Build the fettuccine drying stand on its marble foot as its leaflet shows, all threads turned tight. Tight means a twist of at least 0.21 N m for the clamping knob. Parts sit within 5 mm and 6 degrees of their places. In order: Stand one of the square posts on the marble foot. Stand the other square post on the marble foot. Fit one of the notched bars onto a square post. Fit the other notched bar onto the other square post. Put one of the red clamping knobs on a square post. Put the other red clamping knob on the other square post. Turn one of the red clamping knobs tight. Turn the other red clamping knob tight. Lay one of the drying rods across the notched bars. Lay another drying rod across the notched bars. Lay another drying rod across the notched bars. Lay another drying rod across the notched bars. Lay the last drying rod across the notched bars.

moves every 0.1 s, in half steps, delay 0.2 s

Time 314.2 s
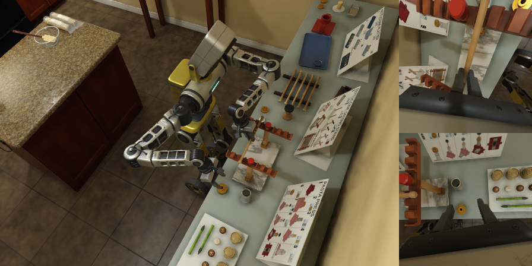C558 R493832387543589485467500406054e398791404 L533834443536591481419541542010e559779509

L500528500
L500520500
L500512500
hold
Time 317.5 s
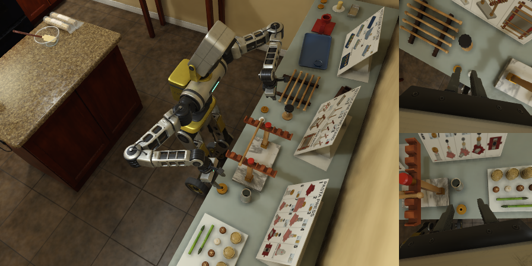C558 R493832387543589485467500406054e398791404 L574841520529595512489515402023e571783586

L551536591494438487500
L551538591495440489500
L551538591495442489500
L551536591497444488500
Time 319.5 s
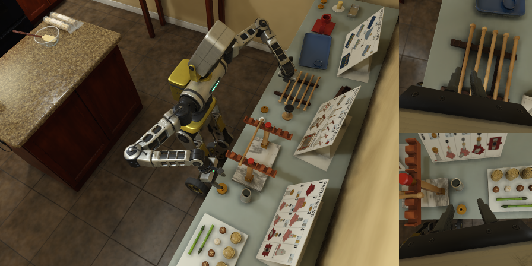C558 R493832387543589485467500406054e398791404 L605880576521590539588500452023e557796606

L504546507
L505532509
L503516505
hold
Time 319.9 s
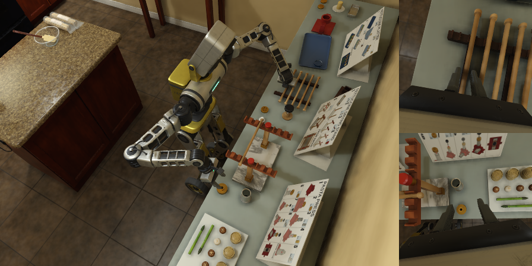C558 R493832387543589485467500406054e398791404 L605891578521590539588500452023e560799603

hold
L500500500498500501477
hold
L500500500500500500500
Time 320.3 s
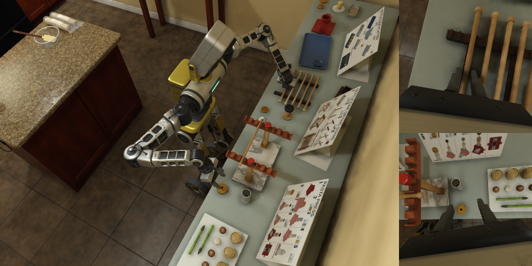C558 R493832387543589485467500406054e398791404 L605891578521590538588500452011e560799603

hold
L500496500
L500476500
L499452498500502500500
L492430486500510500500
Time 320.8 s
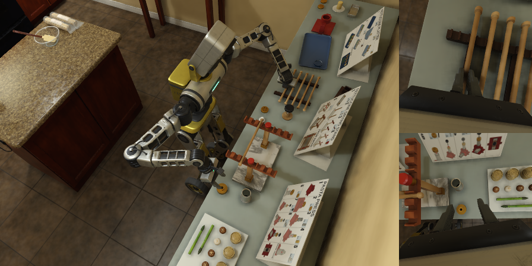C558 R493832387543589485467500406054e398791404 L605889578521590538588500452010e559798604

L484418470500520500500
L472420447500532500500
L460430428501540502500
L453440416503546501500
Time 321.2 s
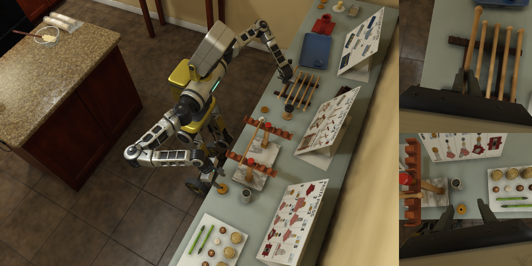C558 R493832387543589485467500406054e398791404 L603875573525590535582499443010e555795609

L450444411500550500500
L449446409500554500500e517486485
L449448409500556500500e522484479
L449450409501558502500e523484472
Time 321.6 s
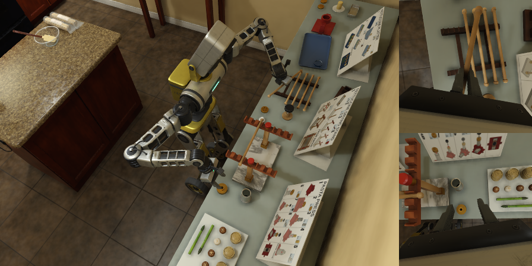C558 R493832387543589485467500406054e398791404 L593862555536590525557500418010e556793608

L448452408501560502500e528484466
L447450406498560501500
L447450406498562501500
L445450407500564500500
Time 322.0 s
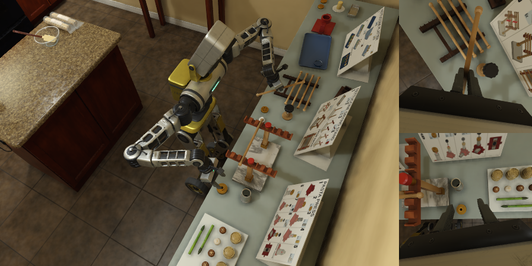C558 R493832387543589485467500406054e398791404 L582851535543590508517500401010e562789601

L445450407500566500500
L444450405500566500500e529462444
L442450406498566501500
L441448407498566501500
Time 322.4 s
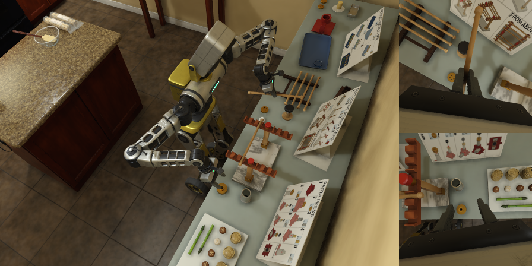C558 R493831387543589485467500406054e398791404 L568839513541590484463500407010e569783589

L442450409501566502500
L442450409500566500500
L439450408498564501500e510466433
L439448408498562501500e507464432
